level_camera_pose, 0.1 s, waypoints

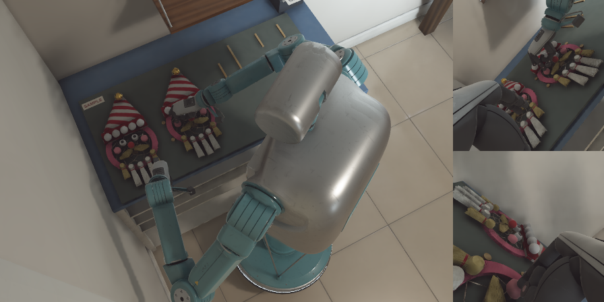R -212 1513 769, -34 94 -4, -93 -34 -11, 0, tips 21 44 80, 17 49 125, 6 43 74. L -224 1390 490, 0 100 0, 29 0 -96, 96, tips 15 12 123, 21 -106 124, 4 -106 125. Base. Camera 1553, -2 92 39, 100 2 0
R447878442466594496407466489000t500500500i500500500m500500500 L444848373500600500529500404096t500500500i500500500m500500500 B500500500

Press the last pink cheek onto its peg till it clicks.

R448882443468594496406467488000i500499500
